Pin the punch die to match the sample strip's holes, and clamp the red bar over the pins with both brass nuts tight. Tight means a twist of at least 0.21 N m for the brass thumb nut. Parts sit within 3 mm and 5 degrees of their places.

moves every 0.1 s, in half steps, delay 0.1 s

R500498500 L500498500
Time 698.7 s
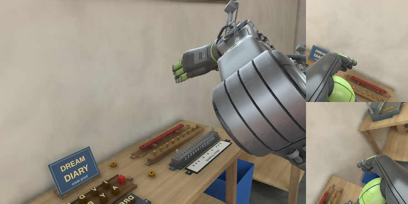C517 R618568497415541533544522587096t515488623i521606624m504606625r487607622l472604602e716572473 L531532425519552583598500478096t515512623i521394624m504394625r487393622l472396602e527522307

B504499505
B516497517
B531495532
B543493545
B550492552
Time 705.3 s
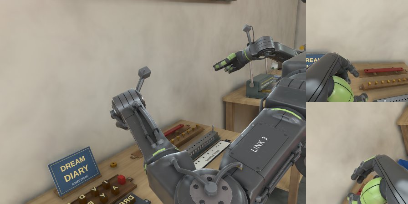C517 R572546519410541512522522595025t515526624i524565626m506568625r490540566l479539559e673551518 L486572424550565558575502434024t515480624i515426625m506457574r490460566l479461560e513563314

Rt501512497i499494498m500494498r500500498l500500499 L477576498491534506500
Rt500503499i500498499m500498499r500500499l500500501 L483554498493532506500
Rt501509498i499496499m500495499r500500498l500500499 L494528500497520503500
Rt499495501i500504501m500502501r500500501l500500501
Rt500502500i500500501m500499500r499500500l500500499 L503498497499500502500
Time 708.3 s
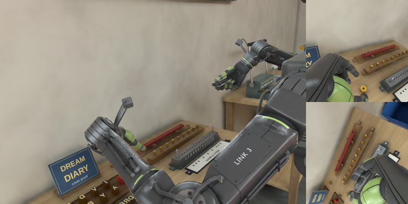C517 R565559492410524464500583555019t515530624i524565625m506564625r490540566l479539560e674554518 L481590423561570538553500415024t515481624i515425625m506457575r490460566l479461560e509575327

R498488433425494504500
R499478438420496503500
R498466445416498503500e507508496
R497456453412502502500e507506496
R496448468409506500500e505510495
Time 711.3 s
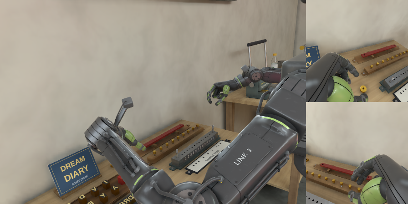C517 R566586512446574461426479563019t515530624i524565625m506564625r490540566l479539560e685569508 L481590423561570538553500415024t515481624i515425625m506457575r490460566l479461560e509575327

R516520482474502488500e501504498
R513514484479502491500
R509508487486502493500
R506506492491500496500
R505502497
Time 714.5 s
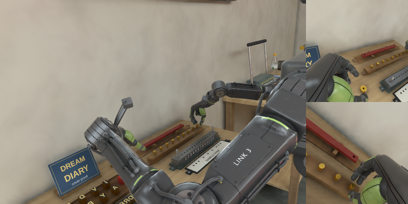C517 R549619534495600503426494568019t515530624i524565625m506564625r490540566l479539560e646583512 L480590423561570538553500415024t515481624i515425625m506457575r490460566l479461560e510575326

R501504498
hold
hold
Rt500506500i500496500m500496500
hold
Rt500506500i500496500m500496500
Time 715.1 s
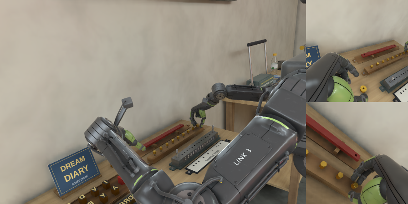C517 R549621534495600503426494567019t515530624i524565625m506564625r490540566l479539560e646584512 L480590423561570538553500415024t515481624i515425625m506457575r490460566l479461560e509575326

Rt500505500i500495500m500496500
Rt500505500m500496500
Rt500505500i500495500m500495500
Rt500501500i499498500m501500500
Rt501505498i499498499m500498499l500500499
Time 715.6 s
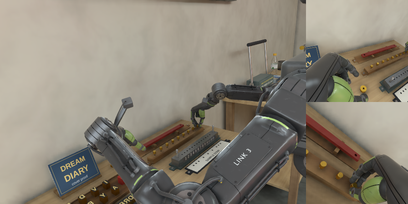C517 R549621534495600503426494568005t515537625i524558626m506558626r490540566l479539560e646584512 L480590423561570538553500415024t515481624i515425625m506457575r490460566l479461560e509575326

Rt501510496i499497498m500497498r500500497l501500498
Rt501513495i499495498m499495497l501500497
R502486500t501511496r500500497
R502466500i499494498m500494497r500500497l501500497
R507450486i498493498r500500497
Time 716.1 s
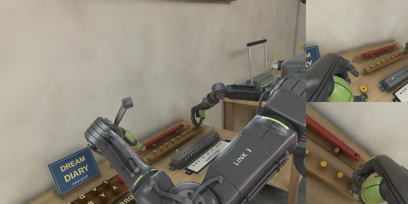C517 R549621534495600503426494568003t515540624i524558625m506558625r490540563l479539557e646584512 L480590423561570538553500415024t515481624i515425625m506457575r490460566l479461560e509575326

R515444461m500495498l500500498
R525454434r500500497l500500498
R531476412e514502499
R534494407r500501497l500501498e513508495
R530500414e508512492
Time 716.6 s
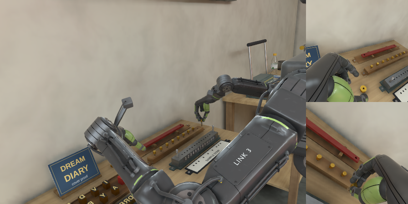C517 R553610520495600503426494567003t515539624i524558626m506557625r491540559l479539554e648582513 L480590423561570538553500415024t515481624i515425625m506457575r490460566l479461560e510575326

R523504436
R515510459t500510497r499501499l500501499
R509512479
R504506493
Ri499494498r500501499l500501499
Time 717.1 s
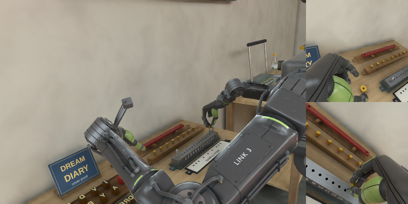C517 R559612505495600503426494567003t515539624i523558626m506557625r490541557l479541552e650585511 L480590423561570538553500415024t515481624i515425625m506457575r490460566l479461560e510575326

hold
hold
R502504501
R500510502
R502516500
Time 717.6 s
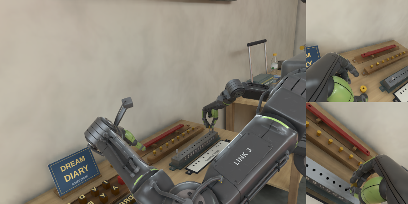C517 R558613505495600503426495567003t515539624i524558626m506557625r490542556l478542551e650585511 L480590423561570538553500415024t515481624i515425625m506457575r490460566l479461560e510575326

R502516500
hold
hold
hold
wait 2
R504498501
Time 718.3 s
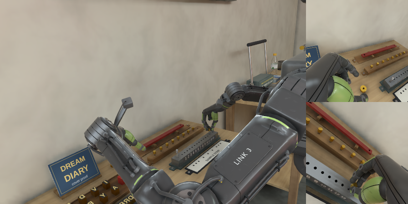C517 R558616505495600503426495567003t515539624i524558626m506557625r490542556l478542551e651587510 L480590423561570538553500415024t515481624i515425625m506457575r490460566l479461560e510575326

hold
hold
hold
R502510500
R502520500
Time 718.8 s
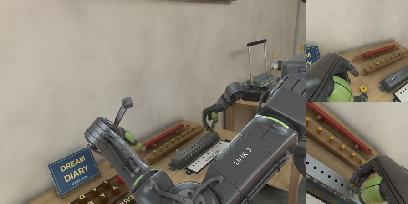C517 R558616506495600503426495567003t515539624i524558626m506557625r490542556l478542551e651587510 L480590423561570538553500415024t515481624i515425625m506457575r490460566l479461560e510575326

R504522499
R504518499t500507497i499495498m500496498r500501500
R502510500t500502499i500498499m500499499
Rt500499500i500501500m500501500r500499500
Rt500497500i500504500m500504500r500499500
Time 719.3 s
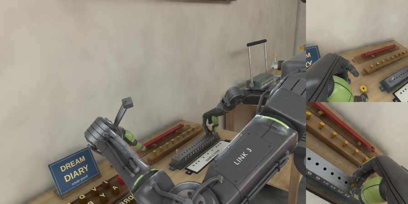C517 R558621506495600503426495567004t514538624i524558625m506558625r490543556l478542551e652588509 L480590423561570538553500415024t515481624i515425625m506457575r490460566l479461560e510575326

Rt500495500i500506500m500505500
Rt501491500i500508500m500508500r500500503l500498504
Ri500504500m500505500r500499503l500499503
Rt500496500m500501500r500499507l501498506
R504496501t500499500i500499500
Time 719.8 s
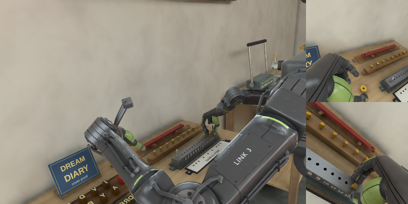C517 R558621505495600503426495567021t515530624i524565625m506566625r490541559l478540554e652588509 L480590423561570538553500415024t515481624i515425625m506457575r490460566l479461560e510575326

R503478503l500500503
R496460509r500500502l500500502
R475464533r500500502l500500502
R453480559
R440492575r500500502
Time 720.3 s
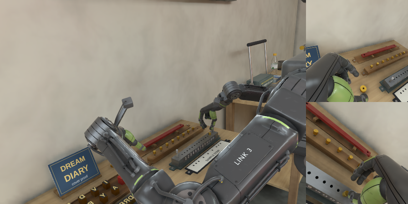C517 R555615510495600503426495567020t515529624i524564625m506564625r490540565l478539559e649586510 L481590423561570538553500415024t515481624i515425625m506457575r490460566l479461560e510575326

R440500575e452486508
R455514559
R471528540
R488532519
R499526504
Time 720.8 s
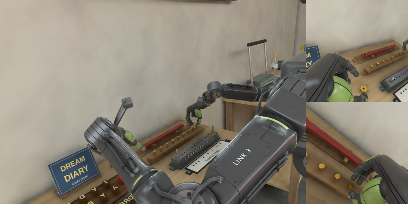C517 R542618526495600503426495568020t515529624i524564625m506564625r490540566l479539559e639584511 L480590423561570538553500415024t515481624i515425625m506457575r490460566l479461560e510575326

R502514500
hold
hold
hold
Rt500505500i500495500m501496500
hold
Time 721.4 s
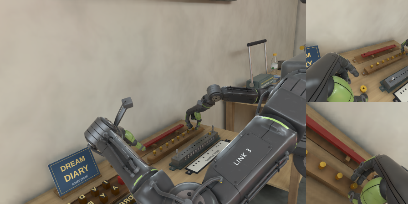C517 R541621526495600503426494567020t515529624i524564625m506564625r490540566l479539559e639586510 L480590423561570538553500415024t515481624i515425625m506457575r490460566l479461560e510575326

Ri500495500
Rt500504500i500495500m500496500
Rt500504500i500495500m500496500
Rt500504500i500495500m500496500
Rt500501500i500494500m500495500
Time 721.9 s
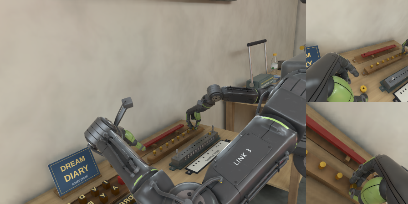C517 R542621526495600503426494567007t515536625i524557626m507558625r490540566l479539559e639586510 L480590423561570538553500415024t515481624i515425625m506457575r490460566l479461560e510575326

Rt500504499i499498499m500499500
Rt501508497i498497498m499498498r500500498l500500498
Rt501513495i498496497m499497497r500500497l501500497
R502488500t501511496
R502468501t501510497i499494498m500494498r500500497l501501497
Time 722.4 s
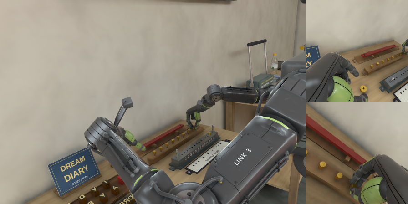C517 R542621526495600503426494567004t515538624i524556625m506557625r490540565l479539558e639586510 L480590423561570538553500415024t515481624i515425625m506457575r490460566l479461560e510575326

R508452490t501506499i499495499m500496499r500500497
R521444468l500500498
R533454444r500500497l500500498
R545476425t501508497m500496498l500500498e523502500
R548496420t501509497m500495498r499500497l500501498e526508498
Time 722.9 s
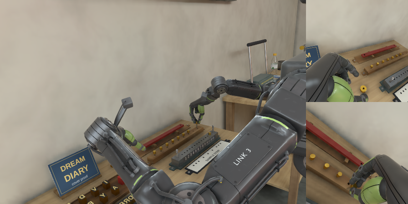C517 R547610517495600503426494567004t515537624i524555626m506557625r491540560l479540554e640583512 L480590423561570538553500415024t515481624i515425625m506457575r490460566l479461560e510575326

R544502427t501510497i499495498r499501498l500501498
R533508444t501510497r500501498
R522512466
R512512483m500494497r500501499l500501499
hold
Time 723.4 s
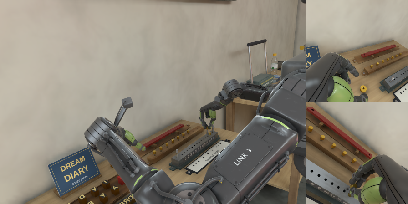C517 R555612502495600503426494567003t515538624i524555625m506557625r490541557l479541552e646586510 L480590423561570538553500415024t515481624i515425625m506457575r490460566l479461560e509575326

hold
R502498500r500501499
hold
R502500500
R502502501
R504508501
R504512501
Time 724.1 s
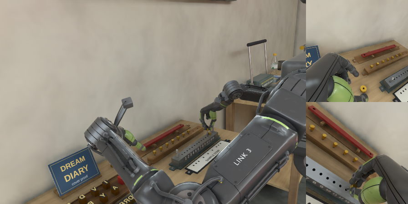C517 R555613502495600503426495567003t515538624i524555625m507557625r490542556l478542551e646587510 L480590423561570538553500415024t515481624i515425625m506457575r490460566l479461560e509575326

R504512499
hold
hold
hold
R502510501
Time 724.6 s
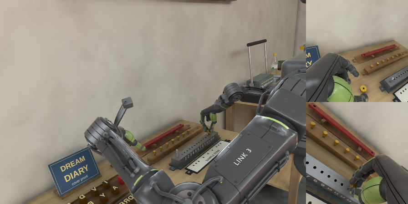C517 R556616502495600503426495567003t515538624i524555625m507557625r490542556l478542551e647588510 L480590423561570538553500415024t515481624i515425625m506457575r490460566l479461560e510575326

R502520501
R504524499
R502518500t501508497i499496498m499496498
R504512499t500502499i500499499m500498499
R504504499t500499500i500501500m500501500
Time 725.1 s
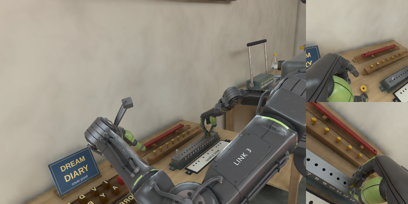C517 R555620502495600503426495567003t515538624i524555625m506557625r490542556l478542551e648589508 L480590423561570538553500415024t515481624i515425625m506457575r490460566l479461560e510575326

Rt500496500i500503500m501503500
Rt500494500i500505500m500505500
Rt500492500i500509500m500507500r500500503l501498502
Rt500495500i499508500m500506500r500499504l500499503
Ri499504500m500502500r500498507l501498506
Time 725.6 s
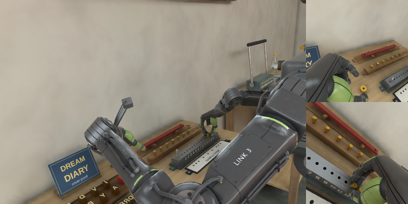C517 R556621502495600503426495567015t515532624i524561625m507563625r490542556l478542551e648590508 L480590423561570538553500415024t515481624i515425625m506457575r490460566l479461560e510575326

R502494500l500499503
R500476502i500499500r500500504
R492460508m500499500r500500502l500500502
R468466527r500500502
R441480546
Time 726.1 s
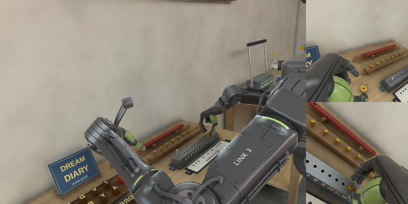C517 R555617503495600503426495567020t515529624i524565625m507565625r490541564l478540556e646588509 L480590423561570538553500415024t515481624i515425625m506457575r490460566l479461560e509575326

R428492557r500500502l500500502e441482504
R426500560
R442514548
R463528532l500499501
R483532515
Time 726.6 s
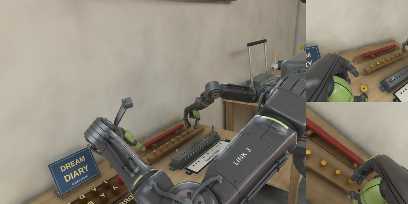C517 R537615516496600502426495567020t515529624i524564625m507564625r490540566l478540559e632585509 L480590423561570538553500415024t515481624i515425625m506457575r490460566l479461560e510575326

R497528503
R504516499
R504504501
hold
hold
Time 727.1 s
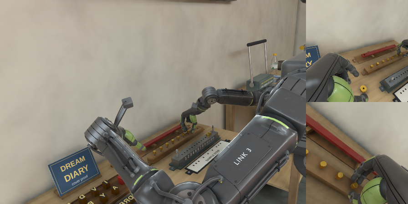C517 R534621518495600503426494567020t515529624i524564625m507564625r490540566l478539560e631587508 L480590423561570538553500415024t515481624i515425625m506457575r490460566l479461560e510575326

Rt500504500i500495500m500495500
hold
Ri500495500m500495500
Rt500503500i500495500m500495500
Rt500503500i500495500m500495500
Rt500503500i500495500m500495500
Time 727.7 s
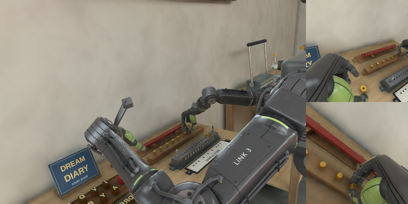C517 R534621518495600503426494567010t515533624i524559625m507559625r490540566l478539560e631587508 L480590423561570538553500415024t515481624i515425625m506457575r490460566l479461560e510575326

Rt500503500i500498500m500499500
Rt500501499m499498499
Rt501506498i499497498m499497498r500500498l501501498
Rt501510497i498494498m499494497r500500497
R502488500t501510497l501501497
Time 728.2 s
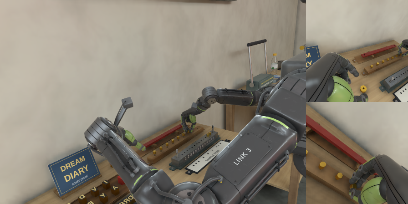C517 R534621518495600503426494567005t515536624i524556625m506556625r490540565l479539559e631587508 L480590423561570538553500415024t515481624i515425625m506457575r490460566l479461560e510575326

R502470500i499494498r500500497
R510452491i499493497r500500497l500500498
R525444475l500500498
R543454456r500500497l500500498
R559476438e533502506
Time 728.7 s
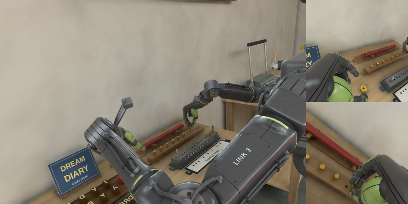C517 R536613516495600503426494567003t515536624i524555625m506554625r491540561l479540556e632585509 L480590423561570538553500415024t515481624i515425625m506457575r490460566l479461560e510575326

R564494434r499500497l500501498e538508503
R557502440e532512498
R542508454e522512497
R528514470r500501498l500501498
R515512486
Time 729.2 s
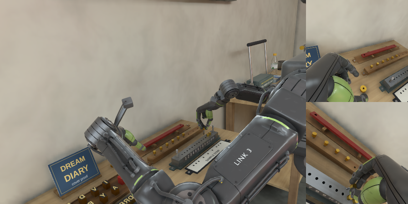C517 R550611501495600503426494567003t515536624i524555625m506554625r490540558l478541553e640587510 L481590423561570538553500415024t515481624i515425625m506457575r490460566l479461560e510575326

hold
hold
R502498500t500509497m500497499r500502499l500500499
hold
R502500500
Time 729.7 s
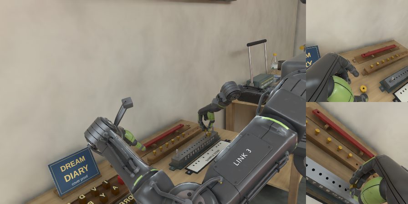C517 R552613499495600503426495567003t515536624i524555625m506555625r490542557l478542551e641588509 L480590423561570538553500415024t515481624i515425625m506457575r490460566l479461560e509575327

R502502500
R504506499
R504512501
R504512501
hold
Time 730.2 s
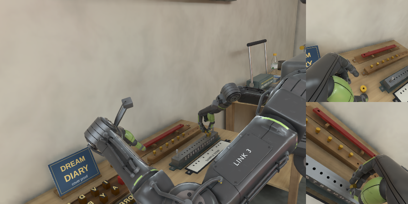C517 R552615499495600503426495567003t514537624i524555625m506555625r490543556l478542551e642589509 L480590423561570538553500415024t515481624i515425625m506457575r490460566l479461560e509575326

R502500500
hold
hold
R502510500
R504522499
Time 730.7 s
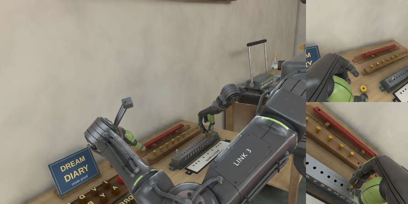C517 R552616499495600503426495567003t514537624i524555625m506555625r490543556l478542551e642589509 L480590423561570538553500415024t515481624i515425625m506457575r490460566l479461560e509575326

R504524501
R504518501t501507498i499495498
R504512499t500502500i500498500m500499500
Rt500498500i500501500m500501500
Rt500496500i500503500m500503500
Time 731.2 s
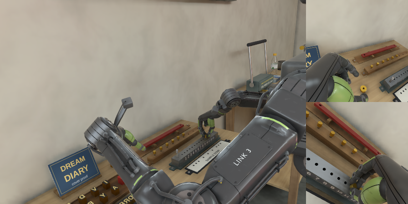C517 R552621499495600503426495567004t514537624i524556625m506555625r490543556l478542551e643591508 L480590423561570538553500415024t515481624i515425625m506457575r490460566l479461560e509575326

Rt500494500i500505500m500505500
Rt500494500i500508499m500509499r500498504l501499504
Rt501496501i499507500m500508500r500499504l500499503
Ri499504500m500504500r500498507l501498506
R500494500i499500500l500499503
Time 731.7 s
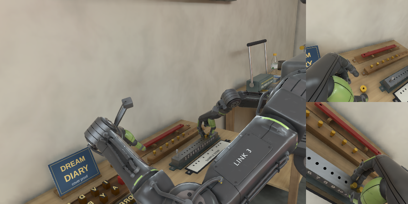C517 R552621499495600503426495567020t514530624i524565625m506565625r490542559l478541554e644591507 L480590423561570538553500415024t515481624i515425625m506457575r490460566l479461560e509575326

R499476502i500499500m500499500r500500504
R491460506r500500502l500500502
R461464518r500500502
R430480534
R414492542r500500502l501500502e429482497
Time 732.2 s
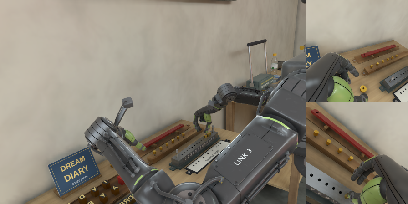C517 R546615502495600503426495567020t515529625i524564625m506565625r490541565l478539558e639589508 L481590423561570538553500415024t515481624i515425625m506457575r490460566l479461560e509575326

R412500543
R430516534
R454530522r500499500
R480532511
R497526505
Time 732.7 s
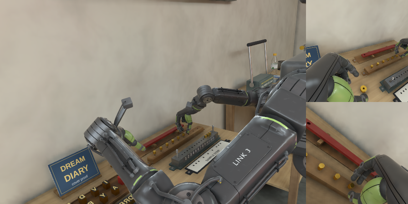C517 R528617510496600503426495567020t515529625i524564625m506565625r490541566l479539559e623586506 L480590423561570538553500415024t515481624i515425625m506457575r490460566l479461560e510575326

R504516501
hold
hold
R502498500
Rt500506500i500495500m500495500
hold
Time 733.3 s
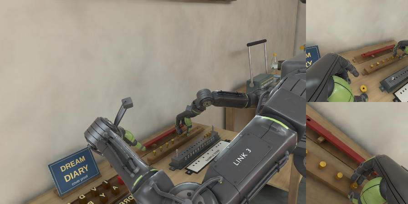C517 R527621511495600503426494567020t515530625i524564625m506565625r490540566l479539559e623588505 L480590423561570538553500415024t515481624i515425625m506457575r490460566l479461560e510575326

Ri500495500m500495500
Rt500505500i500495500m500495500
Rt500505500i500495500m500495500
Rt500505500i500495500m500495500
Rt500502499i500499499m500499499
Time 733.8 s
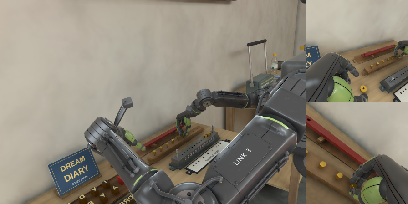C517 R527621511495600503426494567006t515537625i524557626m506557626r490540566l479539559e623588505 L480590423561570538553500415024t515481624i515425625m506457575r490460566l479461560e510575326

Rt501507497i499497498m500498498r500500499l500500499
Rt501511496i499496498m500496497r500500497l500500497
Rt501512495i499495498m500495497
R502494500t501511496r500500497
R502478500i498494498r500500497l501501498
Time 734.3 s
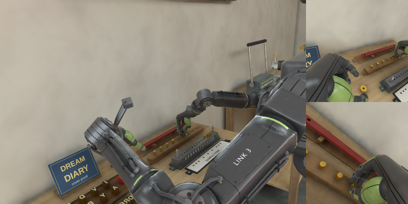C517 R527621511495600503426494567003t515539624i524557625m506557625r490540563l479539557e623588505 L480590423561570538553500415024t515481624i515425625m506457575r490460566l479461560e510575326

R503460497m500494498r500500497l501501498
R517446485r500500497l501501498
R535446468r500500497l500500498
R555464449e525498510
R566488436t501510497r500501497l500500498e532510504
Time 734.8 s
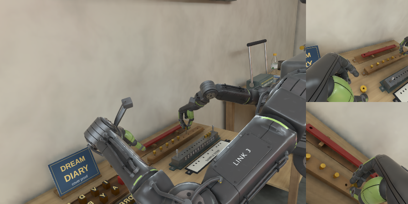C517 R532611506495600503426494567003t515539624i524557625m506557625r491540559l479540554e624586507 L480590423561570538553500415024t515481624i515425625m506457575r490460566l479461560e510575326

R563500437e531516499
R553504448e524516496
R537510466r499501499l500501499
R522514480
R510510491
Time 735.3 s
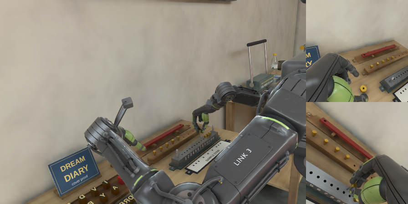C517 R545612493495600503426494567003t515538624i524556625m506557625r490541557l479541552e632589507 L480590423561570538553500415024t515481624i515425625m506457575r490460566l479461560e510575326

Ri499495498r500502499l500501499
hold
hold
R502500501
R502504501
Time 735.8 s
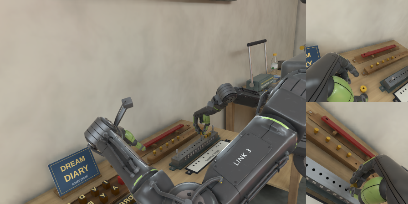C517 R546613492496600503426495567003t515538624i524556625m506557625r490543556l478542551e632590506 L480590423561570538553500415024t515481624i515425625m506457575r490460566l479461560e509575326

R502512501
R504514501
R504508499
R502502500
hold
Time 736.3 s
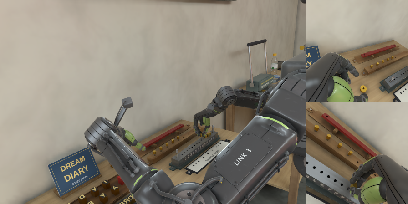C517 R546616492496600503426495567003t515538624i524556625m506557625r490543556l478542551e633591506 L480590423561570538553500415024t515481624i515425625m506457575r490460566l479461560e510575326

hold
R502508500
R504520499
R504524499
R504520501t500508498i499496499m500496498
